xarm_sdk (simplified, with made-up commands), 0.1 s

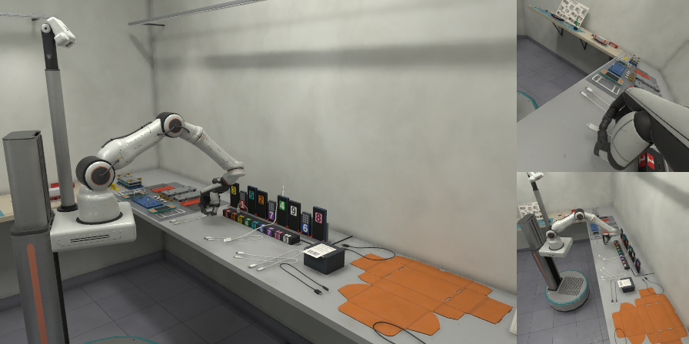R 557 299 828, -17 -6 -98, -45 89 2, 0, tips 25 56 155, 27 74 158, 9 64 89, -15 60 80, -31 59 73. Base. Camera 106 -1651 1538, 34 91 -24, 94 -35 -1
arm.set_servo_cartesian([557.2, 298.6, 827.9, 178.8, -10.2, -152.8])
arm.set_gripper_position(0)
arm.move_thumb(24.8, 56.2, 155.4)
arm.move_index(27.0, 74.1, 157.5)
arm.move_middle(9.2, 63.7, 89.4)
arm.move_ring(-14.7, 60.2, 80.4)
arm.move_little(-31.1, 59.3, 73.0)
base.move(0.0, 0.0, 0.0)

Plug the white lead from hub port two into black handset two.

arm.set_servo_cartesian([589.7, 301.3, 857.5, 176.4, -0.8, -155.2])
arm.move_thumb(25.5, 61.3, 153.0)
arm.move_index(27.5, 68.6, 154.0)
arm.move_middle(9.2, 63.9, 89.5)
arm.move_ring(-14.9, 60.3, 80.1)
arm.move_little(-30.1, 58.6, 73.6)
base.move(0.1, -0.1, 0.0)
